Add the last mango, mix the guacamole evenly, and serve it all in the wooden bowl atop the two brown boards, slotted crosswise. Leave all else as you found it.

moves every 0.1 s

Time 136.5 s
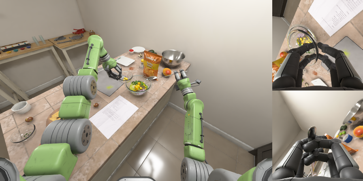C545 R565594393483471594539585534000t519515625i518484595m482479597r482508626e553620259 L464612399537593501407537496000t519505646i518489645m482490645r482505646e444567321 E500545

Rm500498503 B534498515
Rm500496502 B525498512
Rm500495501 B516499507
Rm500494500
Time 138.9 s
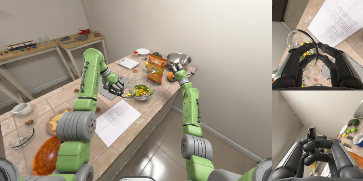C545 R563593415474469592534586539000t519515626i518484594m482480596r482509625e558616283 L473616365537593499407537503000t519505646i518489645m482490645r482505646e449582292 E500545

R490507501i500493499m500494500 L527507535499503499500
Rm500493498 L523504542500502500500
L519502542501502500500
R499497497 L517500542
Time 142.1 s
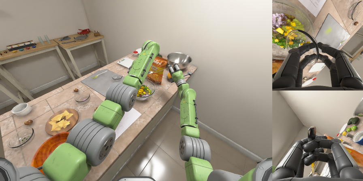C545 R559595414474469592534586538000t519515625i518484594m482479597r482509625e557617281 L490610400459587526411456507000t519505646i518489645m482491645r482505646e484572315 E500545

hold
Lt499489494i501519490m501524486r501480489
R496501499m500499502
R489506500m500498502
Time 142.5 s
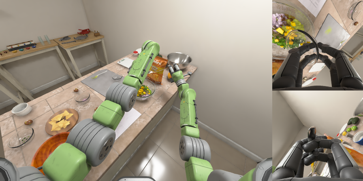C545 R559596414474469592534586538000t519515625i518484594m482479597r482508626e556617281 L490610400459587526411456507000t519505645i518489645m482490645r482505646e483573315 E500545

R481511501499501501500m500498503
R474513501m500496502
R468512500m500495501
R466510498m500494500
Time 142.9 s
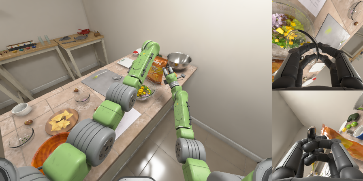C545 R549601415475470592534587537000t519515626i518484594m482480596r482509625e553621281 L490610400459587526411456507000t519505645i518489645m482490645r482505646e483573315 E500545

R469506497e490504499
R475503498500500501500m500498502 Li501519491m501524486r501479489
R484502498m500497502
R494505497500501499500m500496502 Li501519490m501524486r501479489
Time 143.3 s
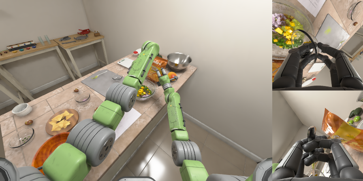C545 R539604415475470592533587537000t519515627i518484594m482480596r482509625e549623280 L490611400458587525411455507000t519505645i518489646m482490646r482505646e483573316 E500545

R502504496498501493500m500494500 Li501520489m501525485r501479489
R504497495493500481500m500493499
R504490492491500476500
R503489488493501482500
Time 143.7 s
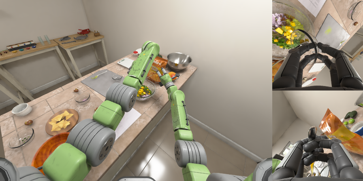C545 R540604413469484594552580531000t519515626i518484594m482479596r482508625e551615277 L490611400458587525411455507000t519505645i518489646m482490646r482504646e483573315 E500545

R502491487496501490500
R502489490497500493500
R505488493498500494500i500493499m500500501 Lt499490495i501519490m501525485r501480489
R508487494498500494500m500500502e503492499
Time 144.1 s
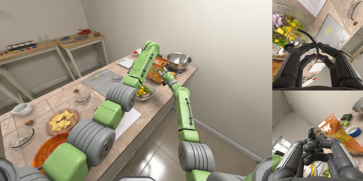C545 R542600409469492595562574527000t519515625i518484594m482479597r482508625e551608273 L490611400459587525411456507000t519506645i518490645m482490645r482505646e484573316 E500545

R511486493498500494500m500499503e504495499 Lt499489495i501518491m501525485r501480489
R516485491498500494500m500498504e505496498
R516490493500500500500m500497503
R511503504506500514500i500493499m500496502
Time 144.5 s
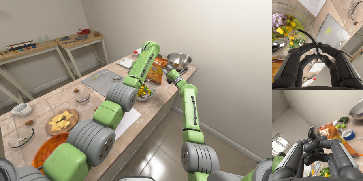C545 R548595407468496595566571525000t519516625i518485594m482480597r482509625e553607272 L490611400459587526411456507000t518506646i518490645m482490645r482505646e483573316 E500545

R505514513510500526500
R503518516511500529500
R496515513509500523500
R483510505505500512500m500498501
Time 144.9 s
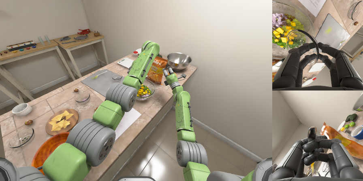C545 R550602413474472592536586536000t519516626i518484594m482480597r482509625e553621278 L490611400459587526411456507000t518506646i518490645m482491645r482505646e483573315 E500545

R473506497m500496502
R470504495500501501500
R474503496m500494500 Li501518491m501524486r501479489
R483503497m500493498
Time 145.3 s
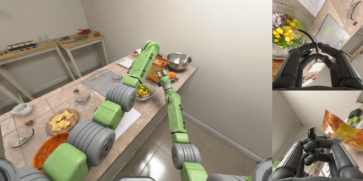C545 R539604413476470592534587537000t519515626i518484594m482480596r482509625e549626277 L490610400458587526411455507000t518506646i518490645m482491645r482505646e483573316 E500545

R491504498499500497500r500509492
R500502498496500490500
R505499495494500484500 Li501519490m501525484r501479488
R507495492493500481500m500499502
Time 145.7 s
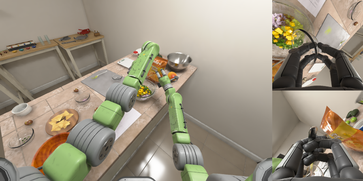C545 R539605411472478593545583533000t519516625i518485594m482479596r482508625e550621275 L490611400458587525411455507000t518506645i518489646m482490646r482504646e483573315 E500545

R507491491493500482500m500499503
R506488491495501487500m500499504 Li501519490m501526485r501480490
R505488492497501492500m500497504
R506489494498500494500m500497503e502491498
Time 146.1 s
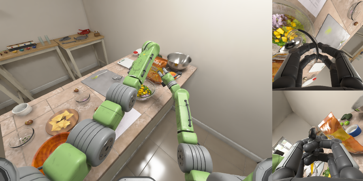C545 R542602409469491595561575527000t519516625i518485594m482479597r482508625e551612273 L490611400459587525411456507000t518506646i518490645m482490645r482504646e484573316 E500545

R508488494498500495500i500493499m500496503e503494499 Li501518491m501525485r501480489
R511487493498500495500e504496499
R512485492498499495500m500499501e504497500
R511489493e504501501 Le500498501
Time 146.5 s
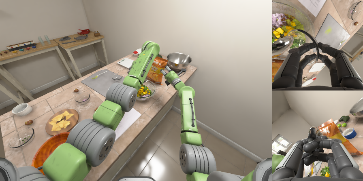C545 R546597406468496595566571525000t519516625i518485594m482479597r482508625e552610271 L490611400459587526411456507000t518506646i518490645m482490645r482504646e483573315 E500545

R508493495500500499500m500498502
Rm500496502
hold
Rm500494500
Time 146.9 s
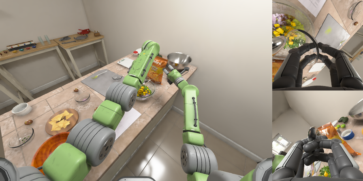C545 R549595406468496595566570525000t519516626i518485594m482480597r482509625e553610271 L490610400459587526411456507000t518506646i518490645m482490645r482504646e483572315 E500545

hold
Rm500498501
Rm500497502 Li501517491m501524486r501479488
R500498498m500496502
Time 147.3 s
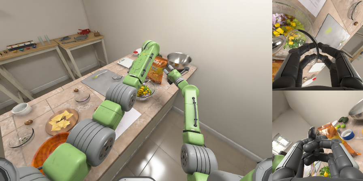C545 R549595406468496595566570525000t519516626i518485594m482480597r482509625e553610271 L490610400459587526411456507000t518506646i518490645m482490645r482504646e483572315 E500545

R504493497m500495501 L498500498499500496500
R509487495m500494500 L496502499497500491500
R513481490499499499500m500493499 L493505500495500485500e483498509
R516480485497498497500e503492500 L493507501493500480500e478496511
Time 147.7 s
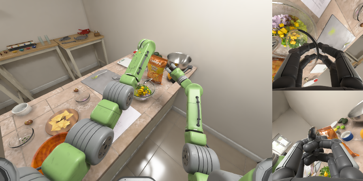C545 R553591404468497595567570525000t519516625i518485594m482479597r482508625e554608270 L489612400470593522406467509000t518506646i518490645m482490645r482504646e479572317 E500545

R512490475491496491500 L492507501492500478500
R505505465485493484500m500499501 L493507500492500478500
R502513459482491480500 L495505499492500478500
R502516458481491480500m500498502 L495506498492500478500
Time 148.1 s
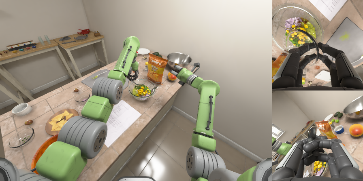C545 R557592390461521590578559520000t519516625i518485594m482480597r482509625e556607266 L488616401501600510401500511000t518506646i518490645m482490645r482504646e469569321 E500545

R502516459481491480500m500496503 L494506498493500479500
R501515460481490480500m500495501 L491506497494500481500
R500515460480490479500m500494500 L482504494495499486500
R500515461480491479500 L473502492497497491500
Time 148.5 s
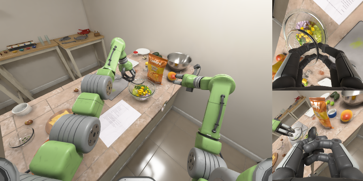C545 R558600373463556574591538517000t519516625i518485594m482480597r482509625e557607266 L485618401527596501404527509000t518506646i518490645m482490645r482504646e458568323 E500545

R500512467484492483500 L464501489498496495500
R500508475488494488500 L459500487499496498500
R499504486493496493500e500496506 L457499487500495499500e478515490
L457499486500495500500
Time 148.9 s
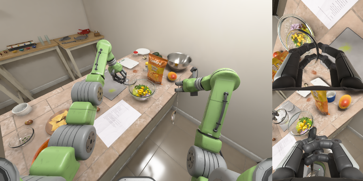C545 R559605362470574560595523520000t519516626i518485594m482479597r482508625e557606267 L469619397532595502405532502000t518506646i518490645m482490645r482504646e449574319 E500545

Ri500493499m500498501 L457499486500495500500
R499500499 L458500486499494500500
R499500498499500500500m500497502 L458499486499494500500
Rm500496502 L458499485500494500500
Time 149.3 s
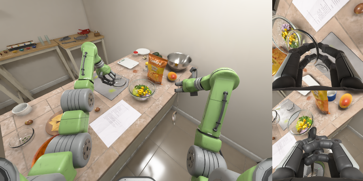C545 R558605362470575559595523520000t519516626i518485594m482480597r482509625e557606268 L450619391531595504405531494000t518506646i518490645m482490645r482504646e440578313 E500545

Rm500495501 L458499484500494500500
Rm500494500 L458499484499494500500
L459498484500493500500
L459499483500493500500
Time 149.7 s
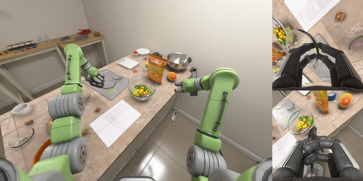C545 R558605362470575559595523520000t519516625i518485594m482479597r482508625e557606268 L432619385531595508406532484000t518506646i518490645m482490645r482504646e431579308 E500545

Re500498502 L459499482500493500500e482505490
L460499482499492500500
Rm500499501 L460499481499492500500
Rm500498501 L461499480500492500500
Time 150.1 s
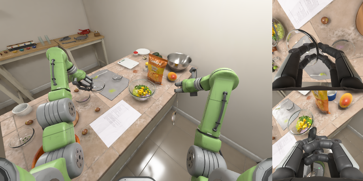C545 R558605362470575559595523520000t519516625i518485594m482479597r482508625e557606268 L414619378530595511409531473000t518506646i518490645m482490645r482504646e424581302 E500545

Rm500498502 L461499479500491500500
Rm500496503 L462499478500490500500t500488494i500517492r500478487
Rm500495501 L463499476500489500500
Rm500494500 L465498474500488500500
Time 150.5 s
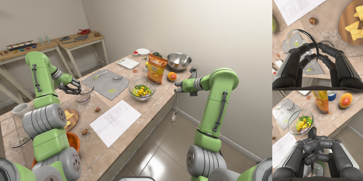C545 R558605362470575559595523520000t519516625i518485594m482480597r482509625e557606268 L397620369528595515414532460000t519506646i518490645m482490645r482504646e417582295 E500545

L468498471500487500500
L472499469500486500500
L484499471499487500500e500509480
L496498476499490500500
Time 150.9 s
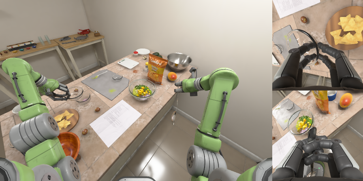C545 R559605362470575559595523520000t519516626i518484594m482479597r482508625e557606268 L386619357524595520424532444000t519506646i518490645m482490645r482504646e415584286 E500545

Rm500499501 L502498486500494500500
Rm500498501
Rm500498502
Rm500496502
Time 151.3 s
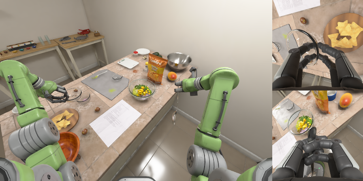C545 R558605362470575559595523520000t519516626i518484594m482480597r482509625e557606268 L386619354523595522427532439000t519506646i518490645m482490645r482504646e416585283 E500545

Rm500495501
Rm500494500
R502499498 L502498498
L503498499
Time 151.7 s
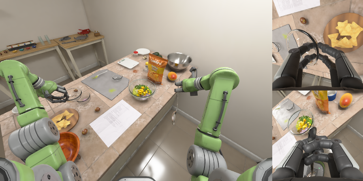C545 R559605362470575559595523520000t519516625i518485594m482479597r482508625e557606268 L386619354523595522427532440000t519506646i518490645m482490645r482504646e416585283 E500545

hold
hold
Rm500499501 L501499499
Rm500498501
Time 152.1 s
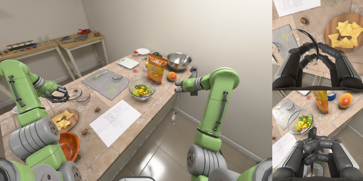C545 R559605362470575559595523520000t519516625i518485594m482479597r482508625e557606268 L386619354523595521427531440000t519506646i518490645m482490645r482504646e417585283 E500545

R501499498m500497502 B501499500
Rm500496502 B504497500
Rm500495501 B508492500
Rm500494500 B514486500
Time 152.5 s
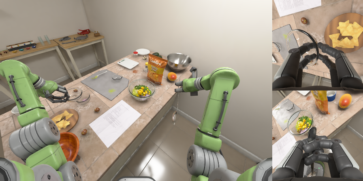C545 R559604363470575559595523520000t519516625i518485594m482480597r482509625e558606269 L387619354523595522427532440000t519506646i518490645m482490645r482504646e418585284 E500545

B520481501
B525476501
B529471501
B534467501
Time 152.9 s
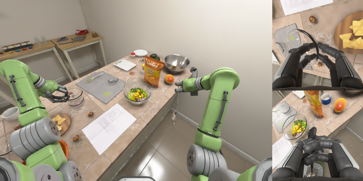C545 R559605363470575559595523520000t519516626i518484593m482479597r482508625e558606269 L387619354523595521427532440000t519506646i518490645m482490645r482504646e417585283 E500545

Rm500499501 B538463501
B541460501
Rm500498502 B544457501
Rm500496502 B547455501
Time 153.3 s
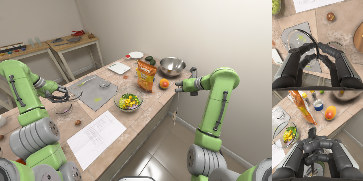C545 R559605363470575559595523520000t519516625i518484593m482480597r482509625e558606269 L387619354523595522427532440000t519506646i518490645m482490645r482504646e417585283 E500545

Rm500495501 B549453501
Rm500494500 B550451501
B551450502
B551450502
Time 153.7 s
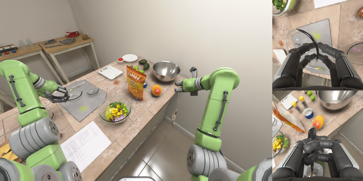C545 R559605362470575559595523520000t519516625i518485594m482479597r482508625e557606268 L386619354523595521427532440000t519506646i518490645m482490645r482504646e417585283 E500545

B551451501
B550452501
B549453501
B547454502
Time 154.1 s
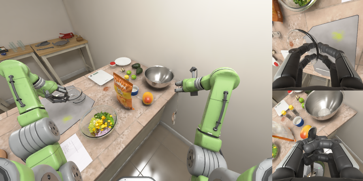C545 R559605362470575559595523520000t519516625i518485594m482479597r482508625e557606268 L386619354523595521427531440000t519506646i518490645m482490645r482504646e416585282 E500545

B544457501
B541460501
B537464501
B533468501
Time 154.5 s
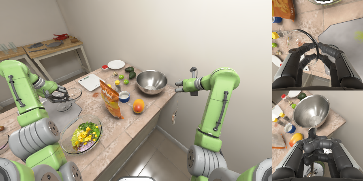C545 R559605362469575559595523520000t519516625i518485594m482479597r482508625e556606267 L386619353523595521427531440000t519506646i518490645m482490645r482504646e416585282 E500545

B529472501
Li501516493m501524487r501478487 B524477501
R499499498 B519482501
B514487500
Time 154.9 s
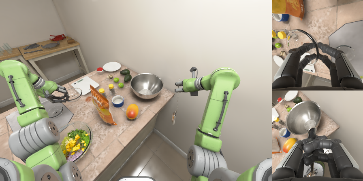C545 R559605362469575559595523520000t519516625i518484593m482479597r482508625e556606267 L386619353523595521427531439000t519505646i518490645m482490645r482504646e416585282 E500545

Li501517492m501524487r501478487 B508491500
hold
hold
hold
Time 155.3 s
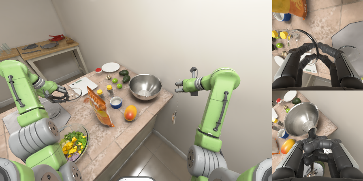C545 R559605362470575559595523520000t519516626i518484593m482479597r482508625e557606268 L386619353523595521427531440000t519505646i518490645m482490645r482504646e416585282 E500545

hold
hold
hold
hold
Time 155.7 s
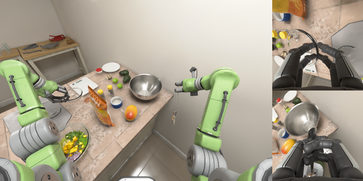C545 R559605362470575559595523520000t519516625i518485593m482479597r482508625e557606268 L387619354523595521427532440000t519505646i518490645m482490645r482504646e417585283 E500545

hold
hold
hold
L497501507500501500500
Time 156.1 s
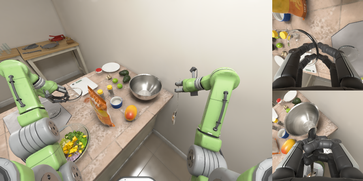C545 R559605362470575559595523520000t519516625i518485593m482479597r482508625e557606268 L386619354523595522427532440000t519505646i518490645m482490645r482504646e417585283 E500545

L493503517500503499500
L489506528501506499500
L486510534501508499500
L486513536502510499500
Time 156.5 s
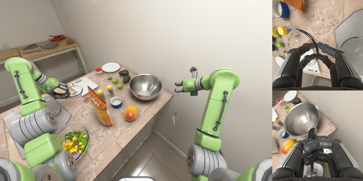C545 R559605362470575559595523520000t519516625i518485593m482479597r482508625e557606268 L382622365526595519423532446000t519505646i518490645m482490645r482504646e410583293 E500545

L487514535502512499500
L491515527502512499500
L496515520502512499500
L498516516502513498500
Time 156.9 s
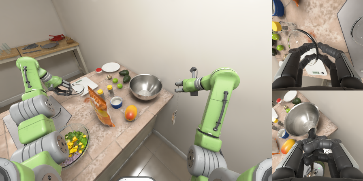C545 R559605362470575559595523520000t519516625i518484593m482479597r482508625e557606268 L378630377532594514415535461000t519505646i518490645m482490645r482504646e403579305 E500545

L504518506502515498500
L513523492501518498500
L517522483501516498500
L515513481501510499500
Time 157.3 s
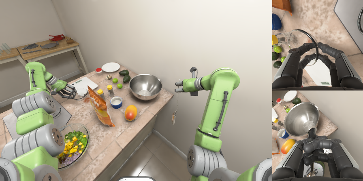C545 R559605362470575559595523520000t519516625i518484593m482479597r482508625e557606268 L382639376538592507410539483000t519505646i518490645m482490645r482504646e402581308 E500545

L510504485501505500500
L505500492
hold
L501499499499500499500
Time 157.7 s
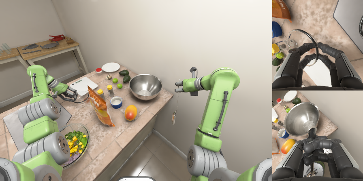C545 R559605362470575559595523520000t519516625i518485593m482479597r482508625e557606268 L384641372538592506409539487000t519505646i518489645m482490645r482504646e404585305 E500545

L501498499
hold
Lt499488494i501517492m501524487r501478487
hold
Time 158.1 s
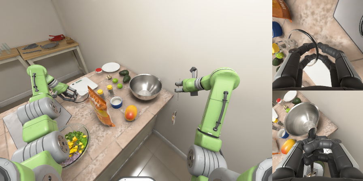C545 R559605362470575559595523520000t519516625i518485593m482479597r482508625e557606268 L384641372539592505409539487000t519505646i518489645m482490645r482504646e404584305 E500545

L502498498
L502498498
L502498498
hold
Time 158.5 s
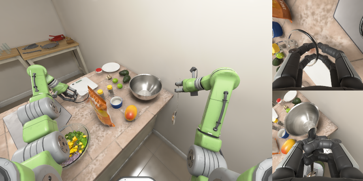C545 R559605362470575559595523520000t519516625i518485593m482479597r482508625e557606268 L384641372539592505409539487000t519505646i518489645m482490645r482504646e404585305 E500545

hold
L502502498500499498500
L502508499500498497500
L502514499500498497500
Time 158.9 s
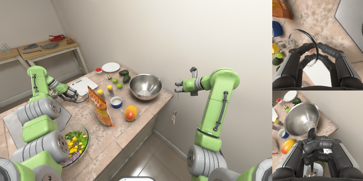C545 R559605362470575559595523520000t519516625i518484593m482479597r482508625e557606268 L384643372541591505410541485000t519505646i518489645m482490645r482504646e403585306 E500545

L502517499500497497500
L502516498
L501512498
L501509498
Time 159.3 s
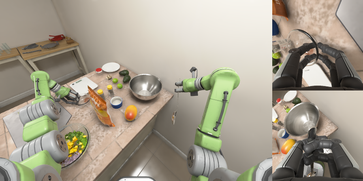C545 R559605362470575559595523520000t519516625i518484593m482479597r482508625e557606268 L385650372543590506412544483000t519505646i518489645m482490645r482504646e403588305 E500545

L501506498
L501504498e500497500
L501502499
L502500499
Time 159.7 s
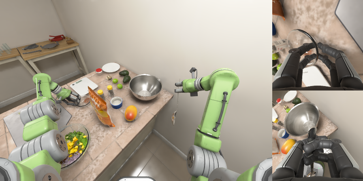C545 R559606362470575559595523520000t519516625i518485593m482479597r482508625e557606268 L385653373543590506412544483000t519505646i518489645m482490645r482504646e402589306 E500545

hold
hold
hold
L502500498t499491495i501513494m501518491r501483490
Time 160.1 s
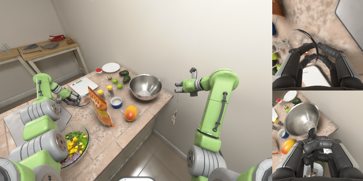C545 R559606362470575559595523520000t519516625i518485593m482479597r482508625e557606268 L385653373543590506412543483000t519505646i518489645m482490645r482504646e403589306 E500545

Lt500497498i500505498m500506497r500494497
Lt500501500i500499500m500499500r500501500
Lt500501500i500499500m500499500r500501500
Lt500502500i500498500m500499500r500502500
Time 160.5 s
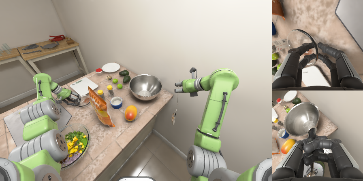C545 R559606362470575559595523520000t519516625i518485593m482479597r482508625e557606268 L385653373543590506412544483003t519507646i518487646m482488646r482506646e402589306 E500545

Lt500503500i500498500m500498500r500502500
Lt500508500i500494500m500495500r500508500
Lt500513500i500487500m500487500r500515500
Lt500511501i500490501m500489501r500514501
